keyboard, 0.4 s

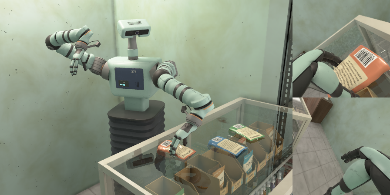R -350 277 1341, 0 100 0, -35 0 -94, 81, tips 13 -10 103, 18 89 104, 3 90 105. L 108 518 931, -16 98 8, 64 4 77, 74, tips 13 6 104, 18 -80 105, 4 -81 105. Camera 530, -1 31 95, 100 3 0

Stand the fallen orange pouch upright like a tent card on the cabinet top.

L> x19 thumb 0 -9 1 index 0 1 1 middle 0 -1 0
